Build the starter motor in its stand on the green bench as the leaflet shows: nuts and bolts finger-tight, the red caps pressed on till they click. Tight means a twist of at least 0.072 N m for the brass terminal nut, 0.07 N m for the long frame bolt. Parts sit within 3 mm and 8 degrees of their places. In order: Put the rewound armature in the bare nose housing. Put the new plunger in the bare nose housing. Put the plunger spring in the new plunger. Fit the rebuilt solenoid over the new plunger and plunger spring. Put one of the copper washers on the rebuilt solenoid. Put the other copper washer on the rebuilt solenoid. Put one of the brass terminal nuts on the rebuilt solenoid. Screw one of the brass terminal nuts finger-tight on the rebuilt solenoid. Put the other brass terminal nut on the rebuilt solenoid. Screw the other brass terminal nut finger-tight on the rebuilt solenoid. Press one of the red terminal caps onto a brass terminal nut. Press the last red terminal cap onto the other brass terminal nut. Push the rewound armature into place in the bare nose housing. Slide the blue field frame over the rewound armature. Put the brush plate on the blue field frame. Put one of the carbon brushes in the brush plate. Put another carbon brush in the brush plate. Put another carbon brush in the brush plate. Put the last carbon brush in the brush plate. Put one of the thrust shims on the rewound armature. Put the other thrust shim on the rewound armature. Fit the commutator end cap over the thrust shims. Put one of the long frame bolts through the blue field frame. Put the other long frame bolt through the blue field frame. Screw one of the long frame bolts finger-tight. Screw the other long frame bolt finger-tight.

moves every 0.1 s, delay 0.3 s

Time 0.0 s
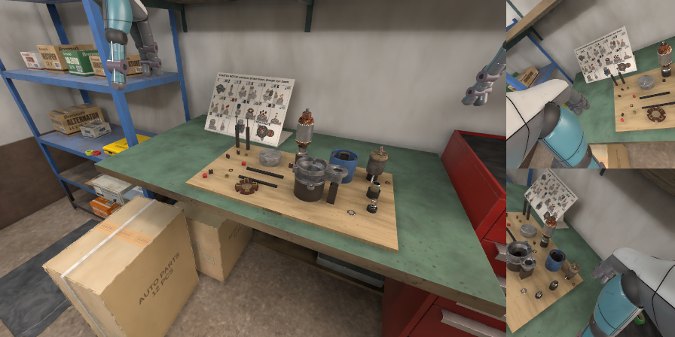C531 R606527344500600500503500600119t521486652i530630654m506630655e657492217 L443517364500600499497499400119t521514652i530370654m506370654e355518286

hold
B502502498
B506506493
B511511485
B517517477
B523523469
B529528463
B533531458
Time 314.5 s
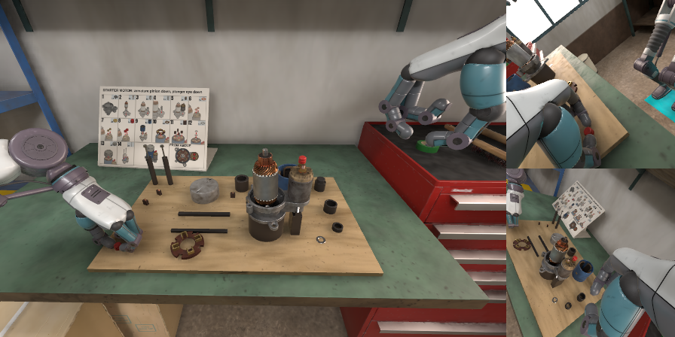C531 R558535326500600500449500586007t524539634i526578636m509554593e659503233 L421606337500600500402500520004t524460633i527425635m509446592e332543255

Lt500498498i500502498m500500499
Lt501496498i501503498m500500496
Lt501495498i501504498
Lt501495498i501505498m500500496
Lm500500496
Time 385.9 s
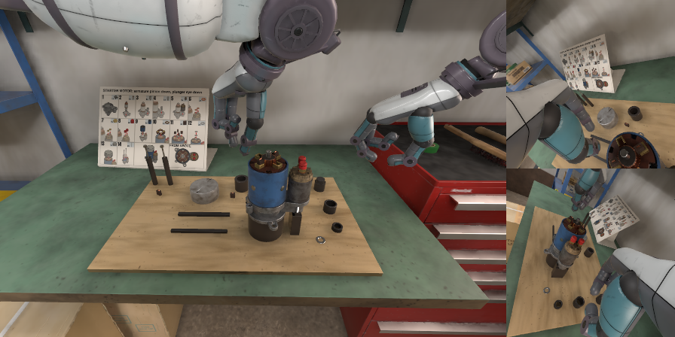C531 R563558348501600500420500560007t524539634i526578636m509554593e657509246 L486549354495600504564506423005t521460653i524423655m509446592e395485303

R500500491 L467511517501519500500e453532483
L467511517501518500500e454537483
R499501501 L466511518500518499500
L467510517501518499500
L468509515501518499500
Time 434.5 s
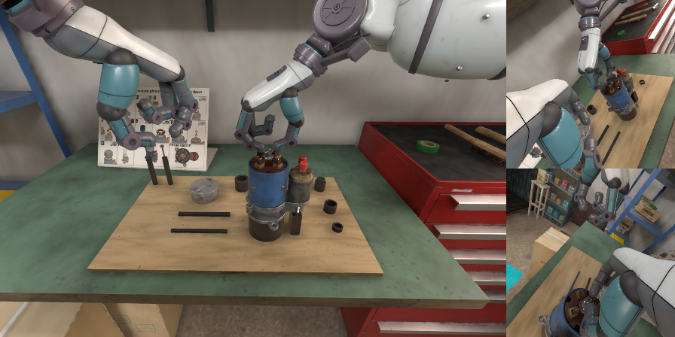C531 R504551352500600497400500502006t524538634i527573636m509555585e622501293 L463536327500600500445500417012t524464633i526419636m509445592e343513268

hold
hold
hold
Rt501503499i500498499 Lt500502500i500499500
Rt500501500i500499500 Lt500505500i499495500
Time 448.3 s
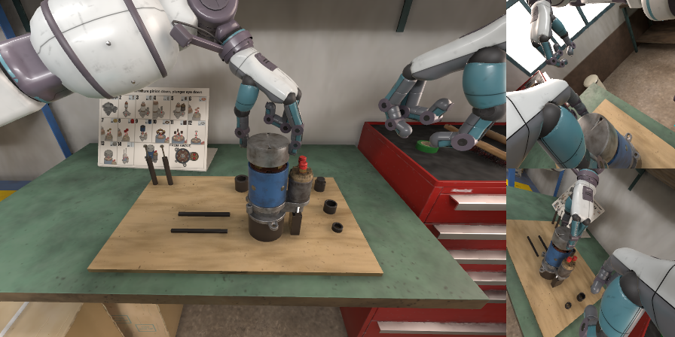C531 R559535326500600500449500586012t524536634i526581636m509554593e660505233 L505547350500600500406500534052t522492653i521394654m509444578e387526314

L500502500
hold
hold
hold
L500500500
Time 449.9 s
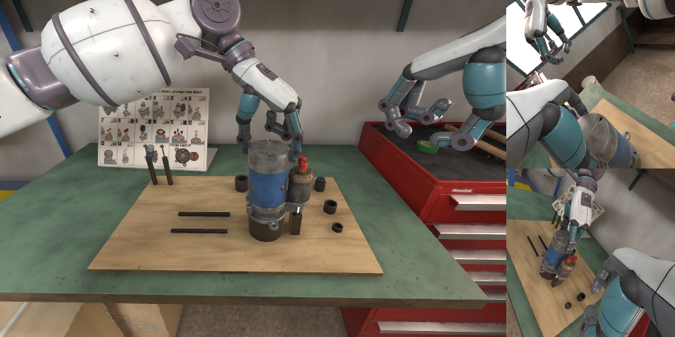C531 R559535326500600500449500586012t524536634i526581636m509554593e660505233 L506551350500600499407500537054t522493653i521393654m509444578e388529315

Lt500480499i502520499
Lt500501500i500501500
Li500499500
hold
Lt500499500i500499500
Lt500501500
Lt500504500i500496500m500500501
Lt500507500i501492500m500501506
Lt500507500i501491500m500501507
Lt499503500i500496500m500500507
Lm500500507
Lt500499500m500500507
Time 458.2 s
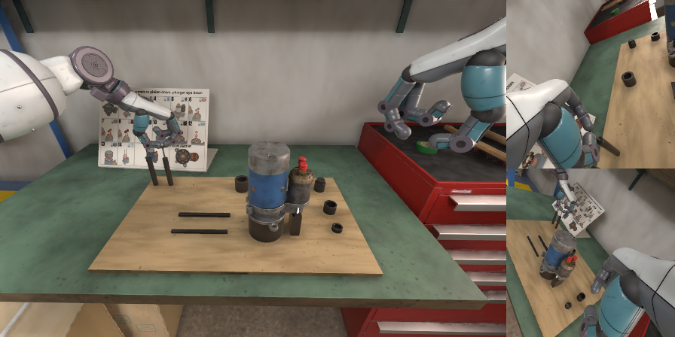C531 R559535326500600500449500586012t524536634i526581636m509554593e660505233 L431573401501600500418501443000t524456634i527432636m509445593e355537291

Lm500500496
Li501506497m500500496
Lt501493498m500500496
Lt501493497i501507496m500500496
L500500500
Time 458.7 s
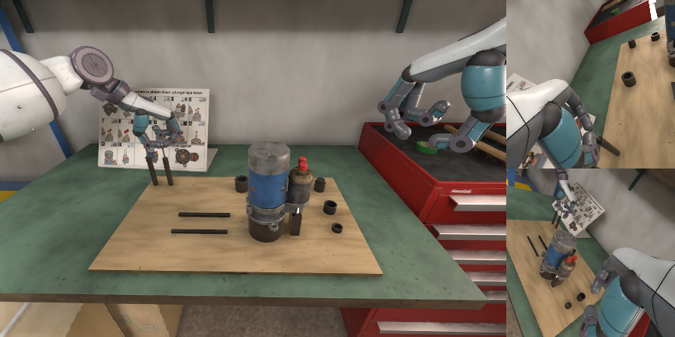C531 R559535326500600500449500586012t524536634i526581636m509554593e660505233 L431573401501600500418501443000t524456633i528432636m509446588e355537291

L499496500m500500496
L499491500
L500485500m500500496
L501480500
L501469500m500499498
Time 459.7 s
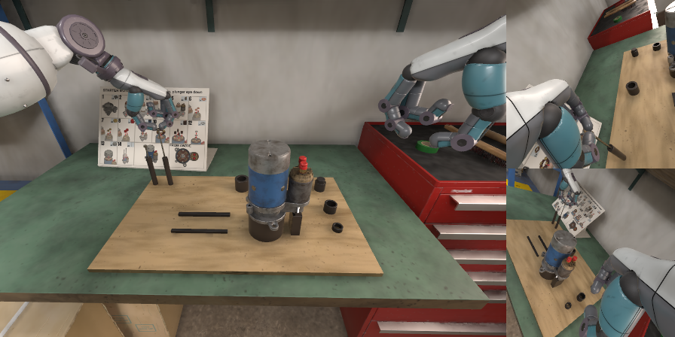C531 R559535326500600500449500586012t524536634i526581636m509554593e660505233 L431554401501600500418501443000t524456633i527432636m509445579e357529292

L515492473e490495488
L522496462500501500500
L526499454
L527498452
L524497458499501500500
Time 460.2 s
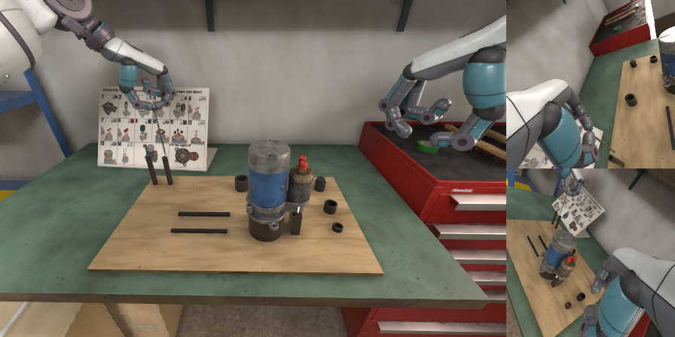C531 R559535326500600500449500586012t524536634i526581636m509554593e660505233 L436543391500600500417500444000t524456633i527432636m509445579e355524288

L521495466e493495490
L522488479
L525481488499501499500
L534475492499502499500
L542474492e522481520
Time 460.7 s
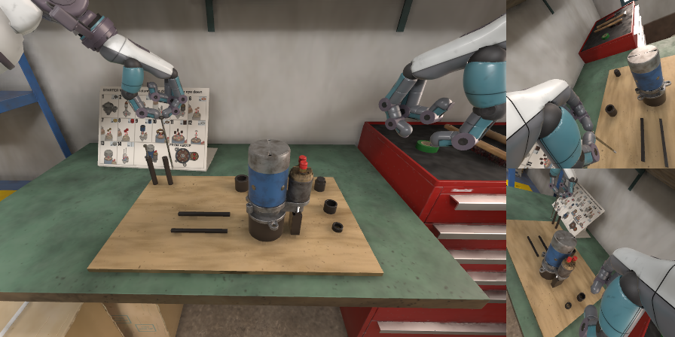C531 R559535326500600500449500586012t524536634i526581636m509554593e660505233 L448541372500600500417500445000t524456633i527432636m509445579e350523283

L548472492499501500500e525478521
L549472492499501500500e527478521
L548473491e528479520
L547473492500501500500e529479519
L547473492500502500500e531477518
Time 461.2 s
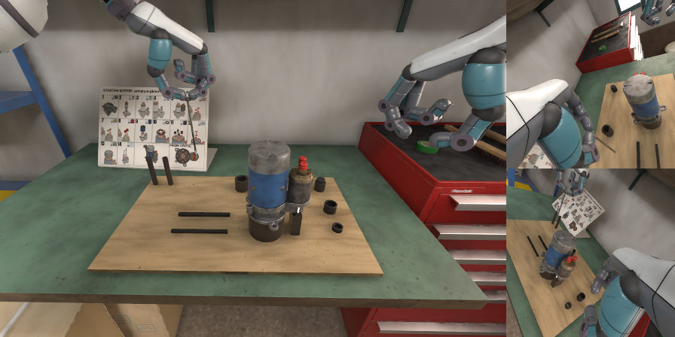C531 R559535326500600500449500586012t524536634i526581636m509554593e660505233 L469528367500600499416499447000t524456633i527432636m509445579e361514292

L548474492
L548474491
L546476492500501499500e533479514
L540484493
L531494495
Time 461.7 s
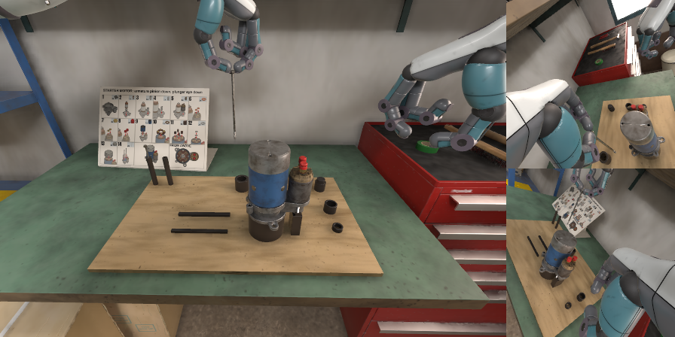C531 R559535326500600500449500586012t524536634i526581636m509554593e660505233 L493514363499600498414499448000t524456633i527432636m509445579e378503302

L517506497
L506513499
L499511500
hold
L500500500
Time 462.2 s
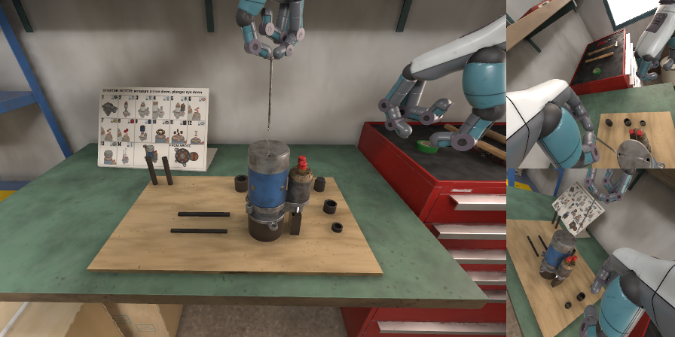C531 R559535326500600500449500586012t524536634i526581636m509554593e660505233 L506512361500600498414499449000t524456633i527432636m509445579e386499306

hold
hold
hold
L500502501499500501500
L501504501498500501500
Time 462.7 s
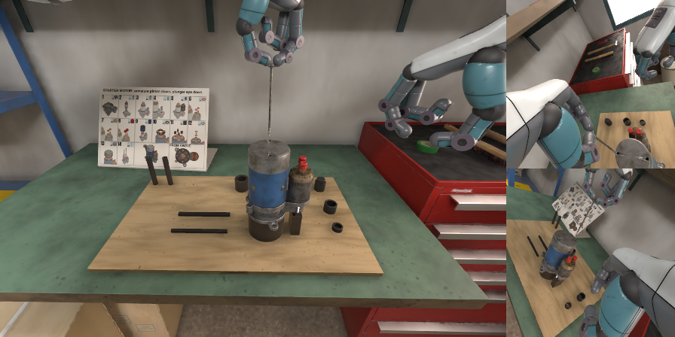C531 R559535326500600500449500586012t524536634i526581636m509554593e660505233 L506514361500600498414499449000t524456633i527432636m509445579e386500306

L502504501
L501504501498500500500
L500503500
hold
L500501499
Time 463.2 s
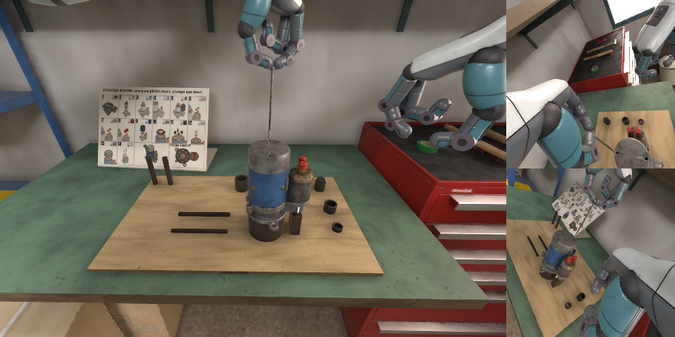C531 R559535326500600500449500586012t524536634i526581636m509554593e660505233 L507515361499600496414497449000t524456633i527432636m509445579e387501307

L500502500
hold
L500502500
hold
hold
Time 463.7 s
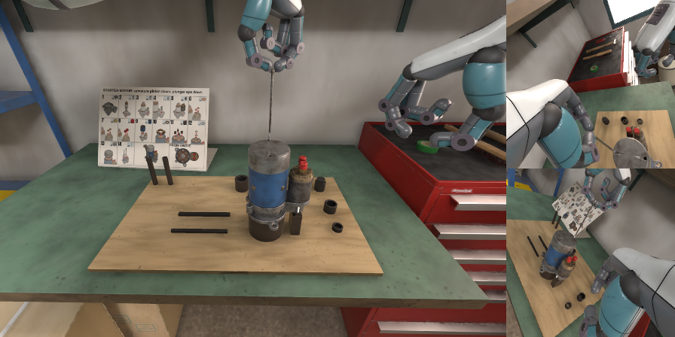C531 R559535326500600500449500586012t524536634i526581636m509554593e660505233 L507516361499600495414497449000t524456633i527432636m509445579e387501307

hold
L500502500
L500505501
L499512501e497502499
L499518500
L499521500
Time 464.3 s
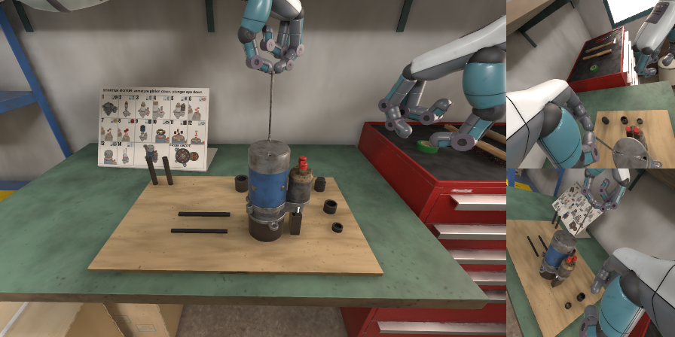C531 R559535326500600500449500586012t524536634i526581636m509554593e660505233 L507517361499600495414497449000t524456633i527432636m509445579e387502307

L500520500
L500512500
hold
L500500499
hold
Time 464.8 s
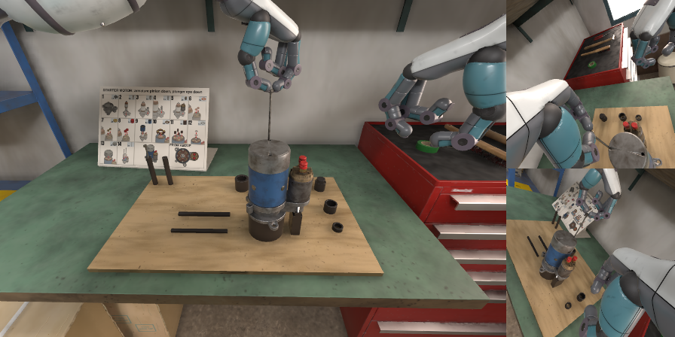C531 R559535326500600500449500586012t524536634i526581636m509554593e660505233 L506526361499600495414497449000t524456633i527432636m509445579e384505307

hold
hold
L500502500
L500505500
L500513500
L500521500e496506500
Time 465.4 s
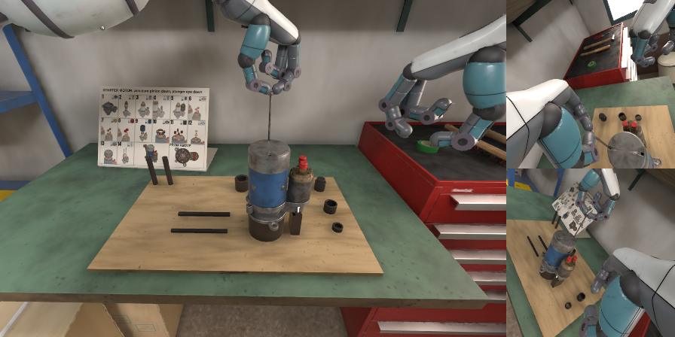C531 R559535326500600500449500586012t524536634i526581636m509554593e660505233 L506526361499600495414497449000t524456633i527432636m509445579e384506307

L500528500
L500529500
L500529499
L500524500
L500514499
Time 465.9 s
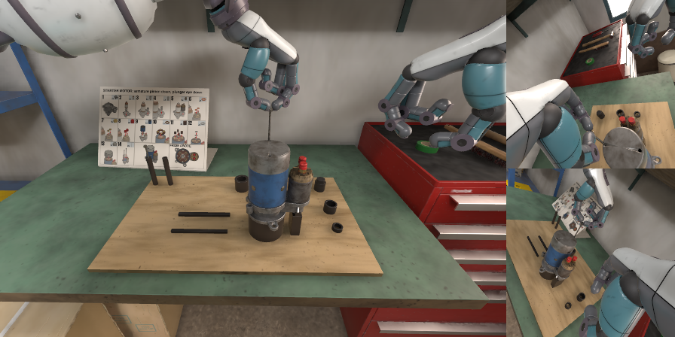C531 R559535326500600500449500586012t524536634i526581636m509554593e660505233 L506537361499600495414497449000t524456633i527432636m509445579e382510307

hold
L500500500
hold
hold
L500503500
L500506500
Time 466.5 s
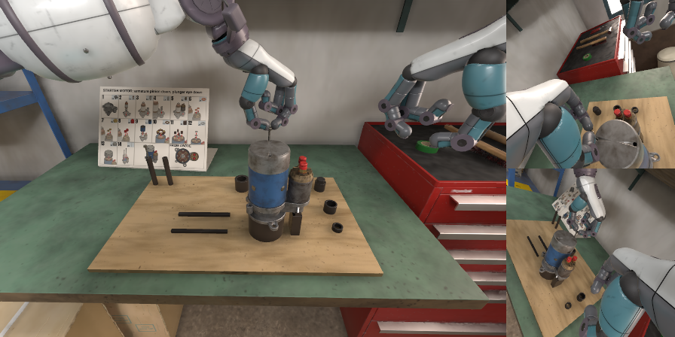C531 R559535326500600500449500586012t524536634i526581636m509554593e660505233 L506544361499600495414497449000t524456633i527432636m509445579e381514308

L499508500
L499507500e499499499
L500506500
L500504500t501493497i502508495m500499500
L500504500
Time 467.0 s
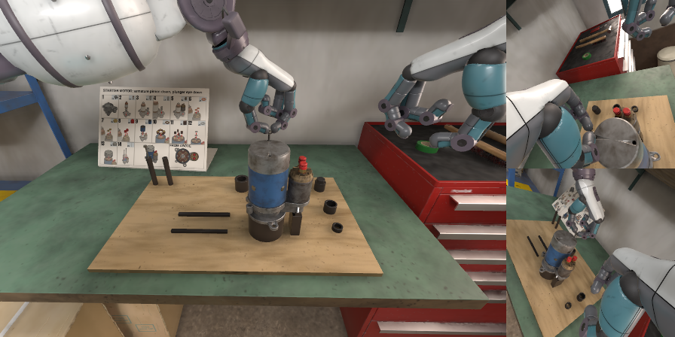C531 R559535326500600500449500586012t524536634i526581636m509554593e660505233 L506547361499600495414497449000t524456633i527432636m509445579e380515308

L500503500
hold
L500501500
hold
hold
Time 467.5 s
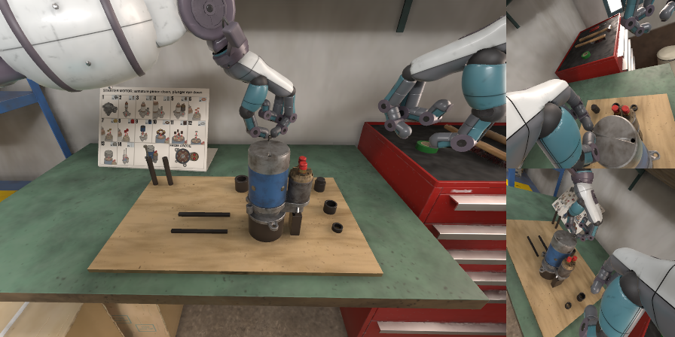C531 R559535326500600500449500586012t524536634i526581636m509554593e660505233 L506549361499600495414497449000t524456633i528432636m509444579e380515308

Lt500495498i500506497
Lt500498499i500502499
Lt500501500i500499500
hold
Lt500502500i500498500
Lt500503500i500495500m500501503
Lt500506500i499492500m500501507
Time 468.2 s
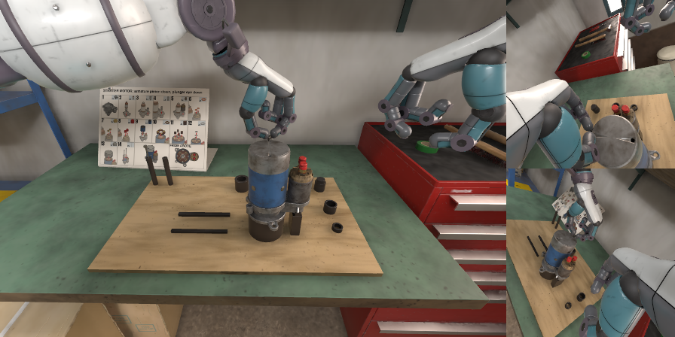C531 R559535326500600500449500586012t524536634i526581636m509554593e660505233 L506549361499600495414497449000t524456633i528432636m509444579e380515308

Li499493500m500500507
Lt500502500m500500508
Lm500500507
L500499500m500501506
L500492500
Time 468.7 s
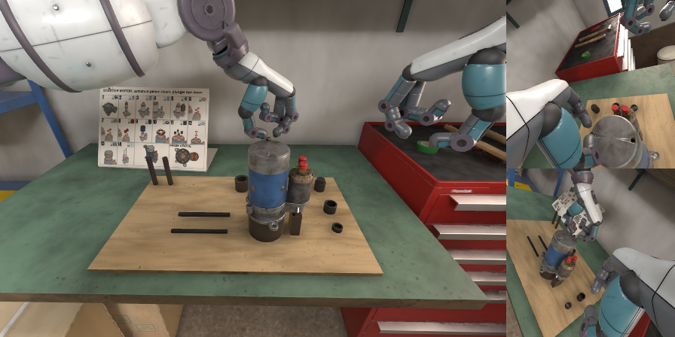C531 R559535326500600500449500586012t524536634i526581636m509554593e660505233 L506549361500600495414497449007t524462633i527423636m509445586e380515308

L498486501
L488485505
L476490510500499501500
L463497517e481504488
L454503520501499500500e475508484
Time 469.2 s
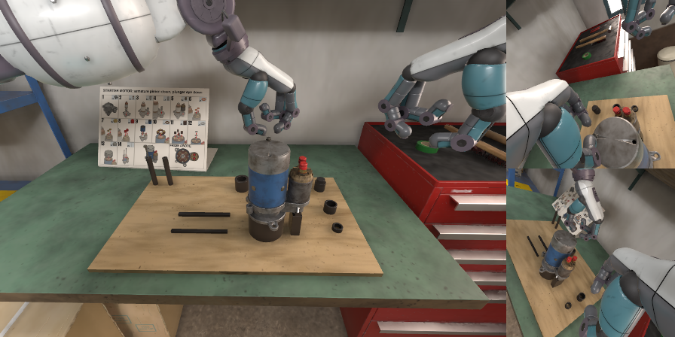C531 R559535326500600500449500586012t524536634i526581636m509554593e660505233 L506545361500600495414497449007t524462633i527423636m509446593e379514307

L449507522501498500500e472512482
L448509522e475514484
L449509523500498500500e478513485
L450510523501498500500e479513485
L450510523501498500500e481511485
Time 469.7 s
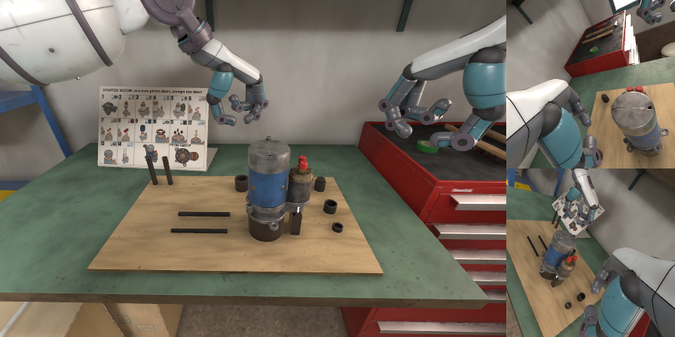C531 R559535326500600500449500586012t524536634i526581636m509554593e660505233 L485545370499600496415498447007t524462633i527423636m509446593e368518300

L449509523501498500500e483510486
L448510523501498501500e484510486
L449509523501498501500e488509490
L450510522501498501500e489509490
L449510522501498500500e490508491
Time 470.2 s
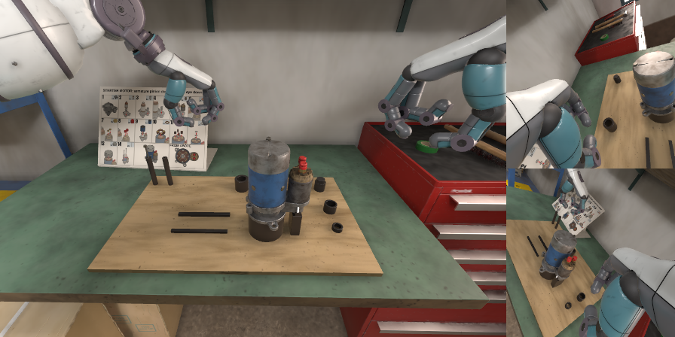C531 R559535326500600500449500586012t524536634i526581636m509554593e660505233 L459550382501600497417499444007t524462633i527423636m509446593e358525292

L449510523501498500500e492508493
L450508523501498501500e494506494
L453512521e496506496
L459516518500499501500
L472518513
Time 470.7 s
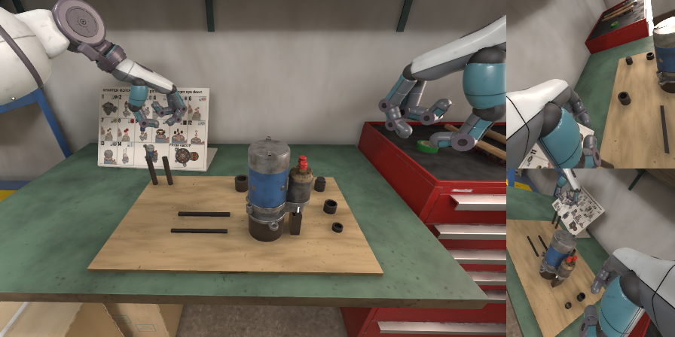C531 R559535326500600500449500586012t524536634i526581636m509554593e660505233 L433554394501600499419500442007t524462633i527423636m509446593e354529288

L484519507501499501500
L494513503
hold
hold
L501500500500500500500
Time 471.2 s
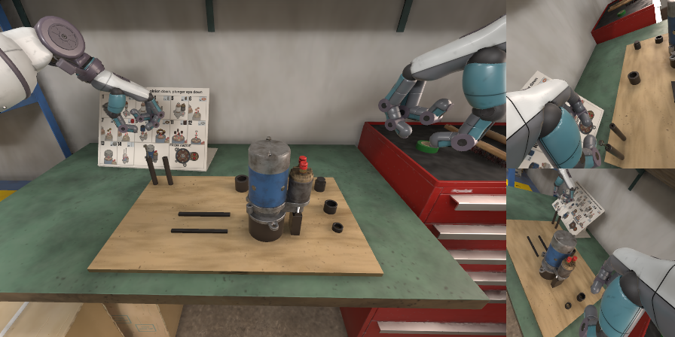C531 R559535326500600500449500586012t524536634i526581636m509554593e660505233 L418563401500600500420500440007t524462633i527423636m509446593e352533287

L500502500t500501500i499498500
L500509500
L501517500500500499500
L501521500
L500520500e498506499
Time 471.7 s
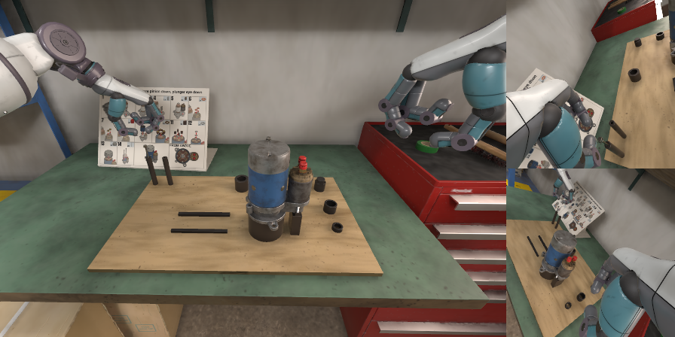C531 R559535326500600500449500586012t524536634i526581636m509554593e660505233 L418563401500600500420500440008t524462633i526422636m509446593e352534287

L500514500e498502498
L501509500
L501503500
hold
hold
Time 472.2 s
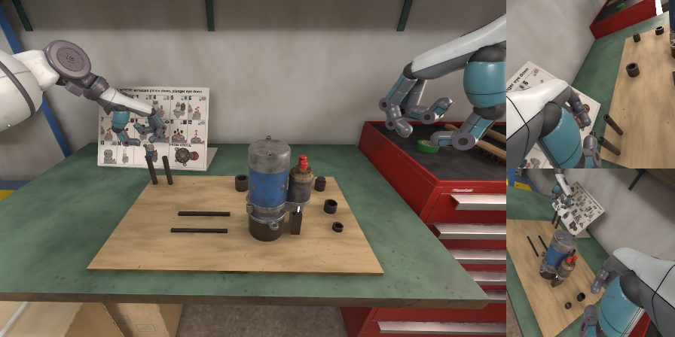C531 R559534326500600500449500586012t524536634i526581636m509554593e660505233 L418572401501600500420500440009t524462633i526421636m509446593e351536286

hold
Lt500496500i501504500
Lt500494500i501506500
Lt500495500
Lt500497500i500506500
Lt500498500i500505500
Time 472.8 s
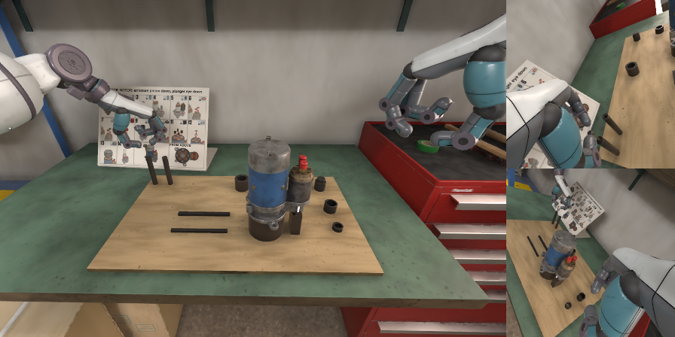C531 R559534326500600500449500586012t524536634i526581636m509554593e660505233 L418572401501600500420500440004t524459633i527424636m509446593e351536286

Lt500498500i501506500
Lt500497500i501506500
Lt500500499i500501499
Lt500497498i500502498m500500499
Li501502497m500500496
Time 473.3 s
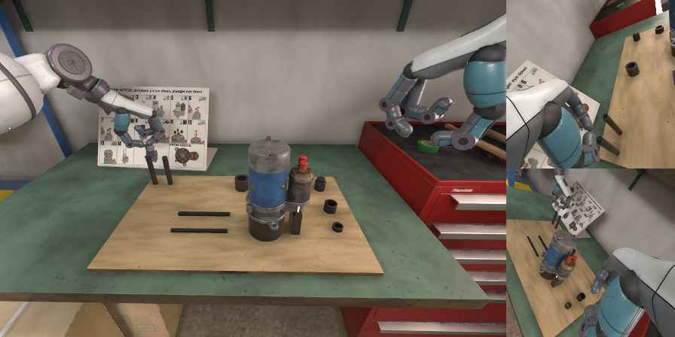C531 R559534326500600500449500586012t524536634i526581636m509554593e660505233 L418572401501600500420500440000t524456634i527432637m509446593e351536286

Lt501496498i501504498
Lm500500496
Lt501495499i501505498m500500496
Lt501495498i501506497m500500496
Lt501494498m500500496
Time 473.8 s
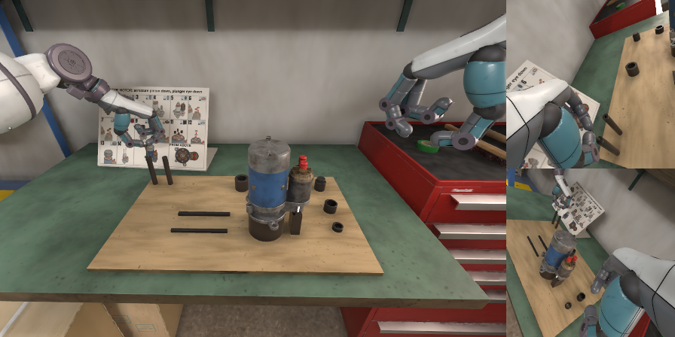C531 R559534326500600500449500586012t524536634i526581636m509554593e660505233 L418572401501600500420500440000t524456633i528432635m509446589e351536286

L500498500
L500494500t501493497i501507496m500500496
L500488500
L500483500
L500473500m500499498
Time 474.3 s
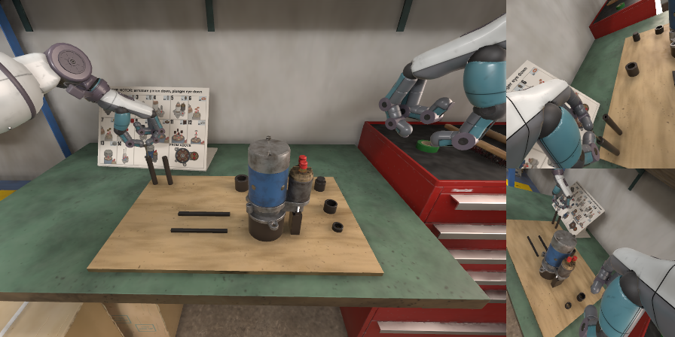C531 R559534326500600500449500586012t524536634i526581636m509554593e660505233 L418571401501600500420500440000t525455633i528432636m509446583e351536286

L500461500e505483504
L500452500e508477505
L500449500
L503459495
L507473488
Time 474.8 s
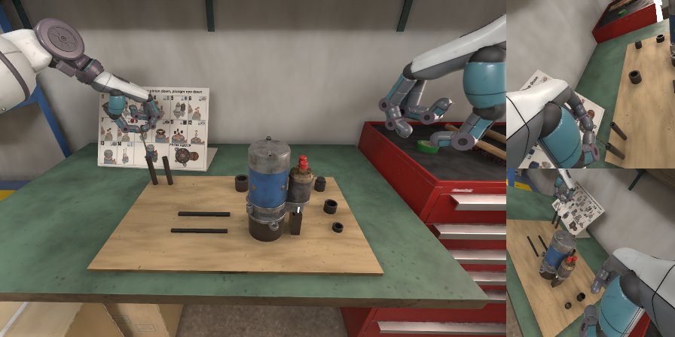C531 R559535326500600500449500586012t524536634i526581636m509554593e660505233 L418556401501600500420501440000t525455633i527432636m509445579e353530288

L513487477
L520495464500501500500e485499482
L526497454e483499479
L528496450e483500478
L525494455499502499500e487499482
